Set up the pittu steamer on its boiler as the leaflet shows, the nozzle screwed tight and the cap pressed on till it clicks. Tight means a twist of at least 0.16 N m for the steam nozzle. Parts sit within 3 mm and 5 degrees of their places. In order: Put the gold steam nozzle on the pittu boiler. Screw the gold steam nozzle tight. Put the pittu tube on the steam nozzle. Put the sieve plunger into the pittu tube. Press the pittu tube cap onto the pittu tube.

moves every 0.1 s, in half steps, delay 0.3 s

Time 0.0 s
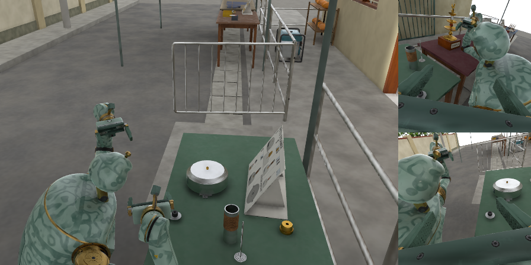C528 R454682478480523595598497521110e481738409 L411677563543524413410502456110e374731636

hold
R497496499e496496493 L497496499
R495486498e486484478 L495486498e497488499
R495472498e475470470 L492474498e492476498
R494462497501500497500e469458467 L492462498501500497500e486464496
R495452498e468450470 L495454498e483454498
R496444500e471440475 L497444499e480444497
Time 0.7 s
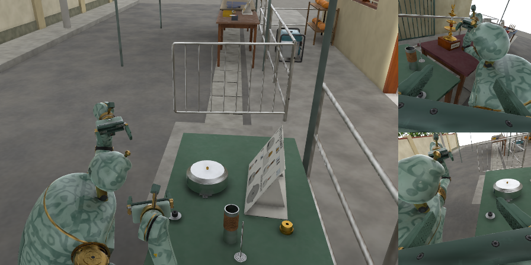C528 R454680478480523595598497521110e479737407 L410675563543524413410502456110e374729636

R497446499e471442479 L497446499e480444497
R497454499e473452483 L497454499e482452496
R499458498e475456486 L500458500e482456496
R500458500e476454488 L498456501e482454496
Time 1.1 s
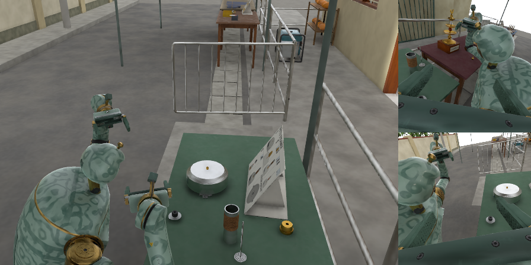C528 R453670478480523595598495521110e473725401 L409665563543524413410503457110e370719636

R498458501e476456488 L497458499e482456496
R497458499e476454488 L497458499e482456496
R499458498e476454490 L500458500e482456496
R500458500e476452490 L500456500e482452496
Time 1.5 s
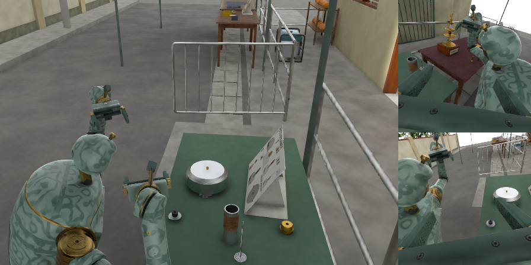C528 R453660478480523595598496521110e468715398 L409655563543524413410503456110e366709635

R500456500e478450489 L500456500e482450496
R500460500e480454493 L500460500e485456497
R502460499e480456493 L500462500e485456497
R503460501e480456493 L500460500e482454496
